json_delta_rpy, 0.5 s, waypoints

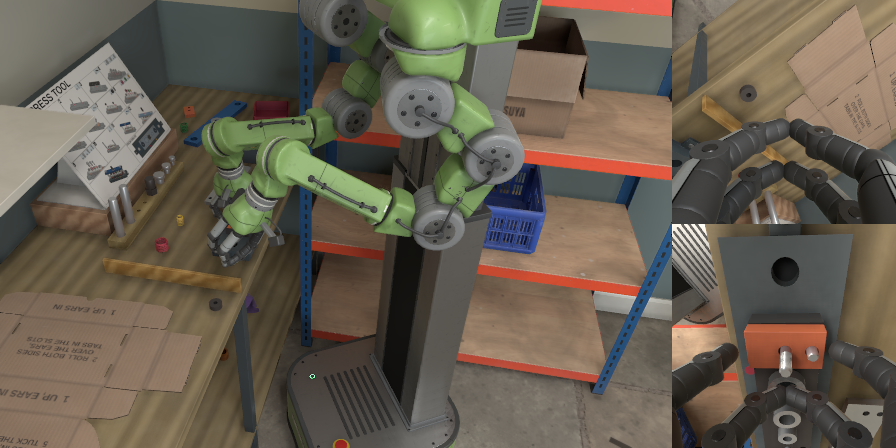R 309 -200 68, -13 -17 -98, 86 -51 -2, 67, tips 19 -41 146, 18 42 147, -18 6 145, -18 -3 145. L 398 81 193, 45 -16 -88, 83 44 34, 0, tips 18 10 146, 18 -3 146, -18 -6 146, -18 7 146. Base. Camera 528 1002 985, -29 -73 -62, -94 34 3

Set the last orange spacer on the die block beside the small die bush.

{"right": {"position": {"x": 0.5, "y": 0.5, "z": 18.4}, "rotation": {"roll": -5.1, "pitch": 1.5, "yaw": 0.1}, "thumb": {"thumb_x": 0.0, "thumb_y": 0.2, "thumb_z": 0.0}, "index": {"index_x": 0.0, "index_y": -0.4, "index_z": 0.0}, "middle": {"middle_x": 0.0, "middle_y": -42.5, "middle_z": -35.2}, "ring": {"ring_x": 0.0, "ring_y": 42.3, "ring_z": -36.3}}, "left": {"position": {"x": 0.3, "y": -0.2, "z": -0.2}, "thumb": {"thumb_x": 0.0, "thumb_y": -1.8, "thumb_z": -0.4}, "index": {"index_x": 0.0, "index_y": 2.6, "index_z": -1.7}, "middle": {"middle_x": 0.0, "middle_y": 3.7, "middle_z": -1.5}, "ring": {"ring_x": 0.0, "ring_y": -3.9, "ring_z": -1.6}}, "base": {"forward": -0.1, "left": -0.3, "turn_left": 0.1}}
